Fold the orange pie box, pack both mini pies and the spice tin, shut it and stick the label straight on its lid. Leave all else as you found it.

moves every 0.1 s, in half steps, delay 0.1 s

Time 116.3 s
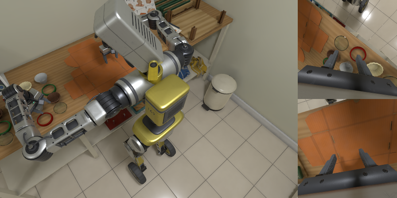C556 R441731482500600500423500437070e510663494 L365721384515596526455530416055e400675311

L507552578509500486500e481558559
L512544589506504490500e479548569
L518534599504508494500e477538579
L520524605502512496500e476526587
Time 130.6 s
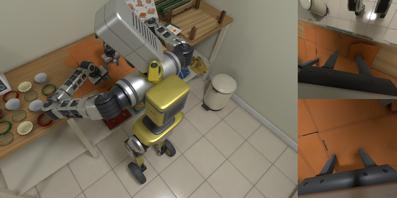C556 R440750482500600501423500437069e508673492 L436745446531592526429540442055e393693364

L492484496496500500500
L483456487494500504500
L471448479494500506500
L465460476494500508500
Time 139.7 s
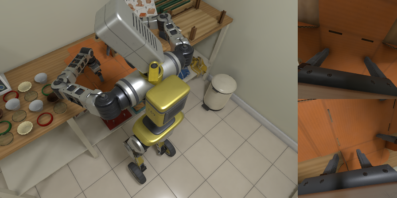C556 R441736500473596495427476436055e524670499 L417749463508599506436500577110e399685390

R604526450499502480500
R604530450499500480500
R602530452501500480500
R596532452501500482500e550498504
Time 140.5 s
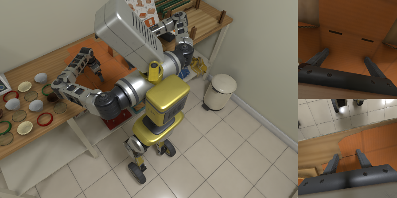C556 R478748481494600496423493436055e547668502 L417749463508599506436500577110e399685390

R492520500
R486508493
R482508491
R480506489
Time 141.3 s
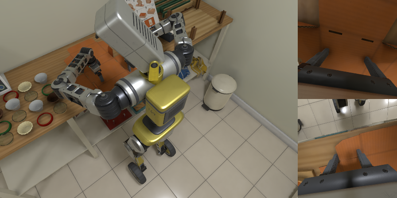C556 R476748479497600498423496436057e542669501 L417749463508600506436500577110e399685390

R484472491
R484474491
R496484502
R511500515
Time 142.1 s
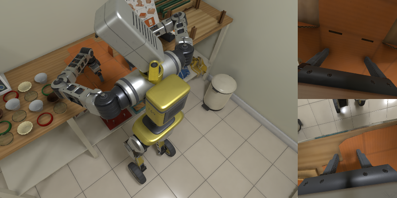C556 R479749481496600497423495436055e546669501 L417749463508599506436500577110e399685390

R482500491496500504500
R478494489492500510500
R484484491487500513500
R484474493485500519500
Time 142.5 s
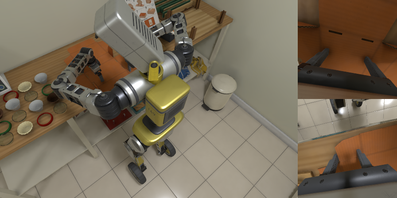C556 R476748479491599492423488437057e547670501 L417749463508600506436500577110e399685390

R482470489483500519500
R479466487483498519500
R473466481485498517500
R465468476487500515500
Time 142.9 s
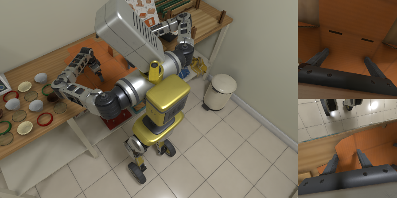C556 R474741477479596483426473439057e553669501 L417749463507600506436500577110e399685390

R459472470489500514500
R459474470492500510500
R457482468
R453490466498500502500e450496502
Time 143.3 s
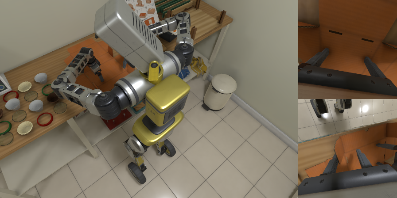C556 R467735471473594478428465440056e551669501 L417749463508599506436500577110e399685390

R451502466498500502500e450496502
R453516468496500504500
R461530472496500504500
R467540477496500504500
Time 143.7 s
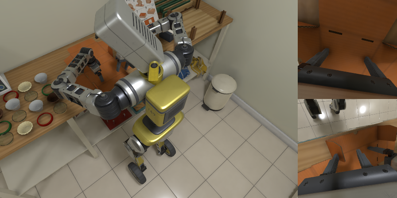C556 R457736463471593476429462441055e540669501 L417749463508599506436500577110e399685390

R475550483496500504500
R484554491
R492536498498500502500
R498512502
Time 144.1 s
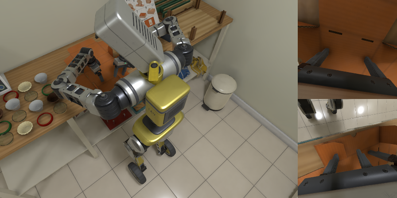C556 R453745460469592475429460442055e534675500 L417749463508600506436500577110e399685390

R506484508500500498500
R515456517504500494500
R525448527506500492500
R531460531506500492500e526464505
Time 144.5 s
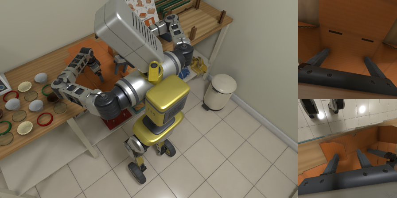C556 R456737463472593478428464440055e537671501 L417749463508599506436500577110e399685390

R521480521504500494500
R506496510
R498502504
hold
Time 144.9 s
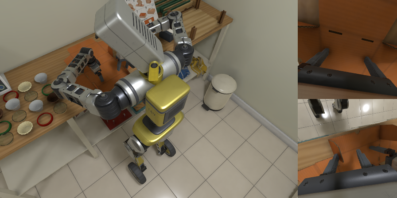C556 R459734465474595480427467440055e539668501 L417749463508599506436500577110e399685390

hold
R527510517507500488540 L502510498
R553518532517494481500 L510490498
R547516524520464489500 L544484492502500496500
R530512509520430497500 L583486484504500492500
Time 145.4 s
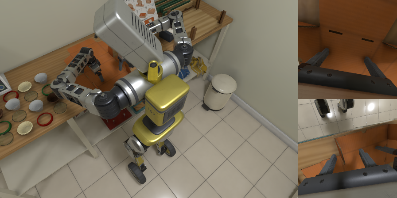C556 R466737470483598486428478434096e542666502 L419748463508599506436500577110e398685389

R516512505518416501500e490492500 L607494479502500490500
R510512504516414503500e490492500 L615496479503500488500
R506512504514414505500e492496500 L611496479503500488500
R502514502512414505500e490500500 L595498480502500490500
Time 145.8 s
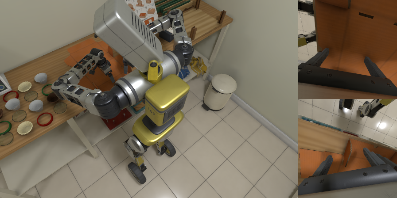C556 R470739470489599490474488404095e540665502 L439746459515599509436503577110e399687389

R498516504510414504500e488498499 L554508490500500494500
R498516504510416504500 L518522497
R496512504510424504500 L502532496
R496510504508438502500 L502534494
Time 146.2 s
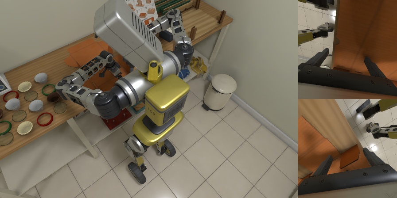C556 R470742471491599492539496408095e538665501 L452748456519598509436505577110e402691391

R491506512504464502500 L504534494
R485502519
R485490519
R485478519
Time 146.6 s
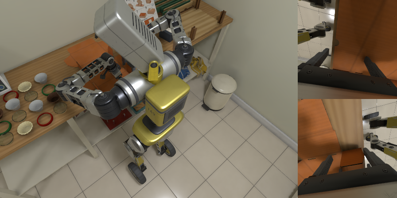C556 R468743473492599493564500423096e537666501 L452749456516598513436500577110e402691390

R477472527
R473470533
R466472539
R464478544
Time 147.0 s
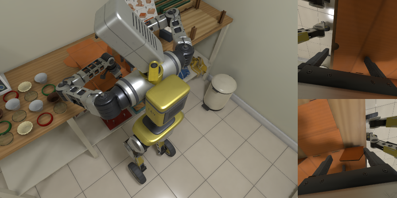C556 R465737476493599492564499424097e536663501 L452749457515598514435499576110e402691390

R462488548e482492497
R460496548e478496497
R462508548e474498495
R466518545e474504495
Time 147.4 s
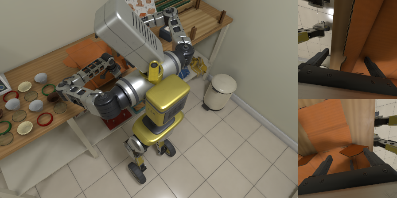C556 R458732484493599491564498424096e531662501 L452749457516598514436499576110e402691390

R474526537e484518497
R481530529e486514497 L504524490
R491530518e494512500 L500504494
Re502510502 L494484504
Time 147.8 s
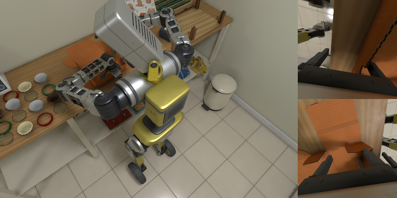C556 R452732491492599491564498423095e527662500 L452749457516598514436499577110e402691390

L471480533
L447488562
L443500568
L451506558
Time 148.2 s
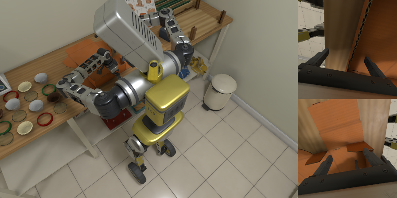C556 R452733492492599491564499423095e526663500 L446747463519598510436505577110e403689394

L470524535
L487540515
L496534504
L496534504
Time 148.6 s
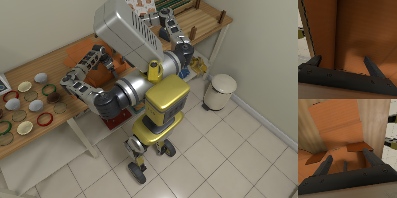C556 R452732492492599492564499423095e526663500 L439749471519598510436504577109e406689398

hold
hold
R496504508502498500500
R485484515504494500500
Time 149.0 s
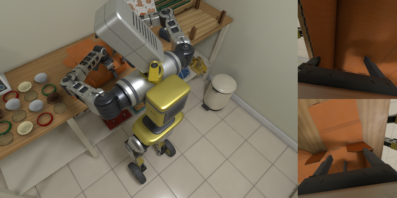C556 R452732492492599492564499423095e526663500 L439749471517598512436502577108e406689398

R460472540504494502500
R441472560
R435486569500498500500
R435500571
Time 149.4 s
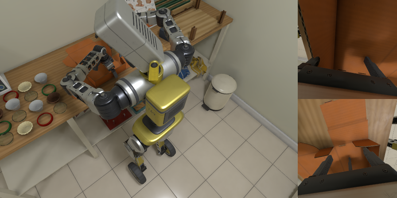C556 R445727499492599493567500426095e520662498 L439749472516598513436501577110e406689398

R443520564
R454544550
R471566533
R487580515
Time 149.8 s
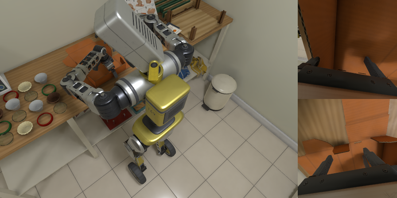C556 R433730512492599492567499426095e503667490 L439749472516598513436501577110e406689398

R500568502
R508536490e523504513
R515506487
R515488487496500498500
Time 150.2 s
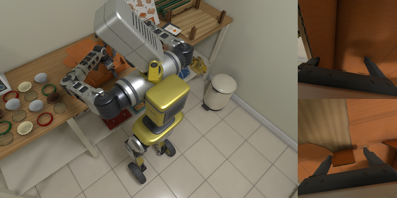C556 R433743512492599493567501426096e502673488 L439749472516598513436501577110e406689398

R519480481492500494500
R523474473492500492500
R529474467490500490500
R534478463488500489500
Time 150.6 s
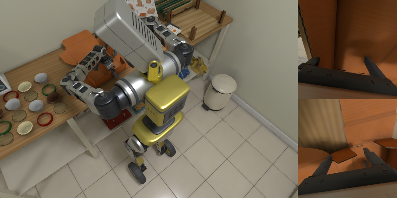C556 R436737509493599492567499426097e507669492 L439749472516598513436501577109e406689398

R536488461488500489500
R536498460e531486515
R536508461496498496500 Le506506504
R536518465500498498500
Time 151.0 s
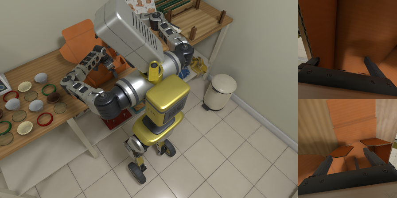C556 R442731502495599489567495426096e514665496 L439749472516598513436501577110e406690398

R531524469502500500500
R525528475502500502500
R521530479500500500484
R521532477
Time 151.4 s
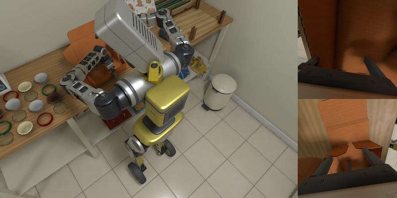C556 R447731497491599494567501426094e523663499 L439749472516598513436500577110e406689398

R519536479496500496473
R511534488
hold
hold
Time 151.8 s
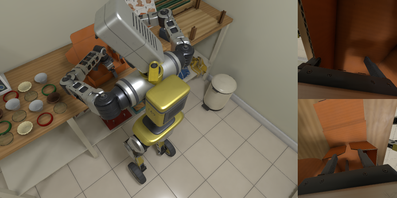C556 R449732494491599494567501426063e524663499 L439749472516598513436500577109e406689398

R506534496498502498497 L496502500490498494500
R506536496498504498487 L490472500490496494500
R504536498 L477432487
R504530498500502498500 L469404471498498496500
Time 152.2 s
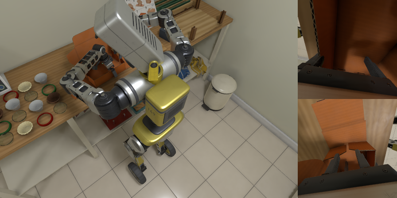C556 R450733494491599493566501425049e525664499 L438747472518598511435504576110e405688398

L460408464498488500500
L454424464496474502460e464454460
L448454464492446504500
L440484463490420506500
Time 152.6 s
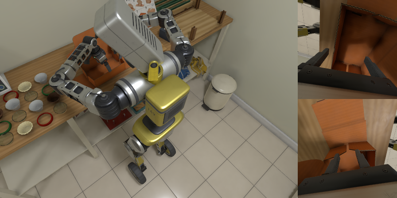C556 R449733494491599494566501425049e525663499 L430727465517598511427504568099e397678391

L435500465490410508500
L437504469492408508490
L441508479500406506500
L442514490508406506500
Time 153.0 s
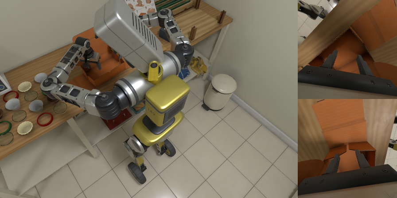C556 R449733494491599494566502425049e525663499 L416725457504599512400502510060e393676382

L444518494510408506500e493506478
L448528496510416504500e495506482
L464558498506444504500
L482584499502474502485
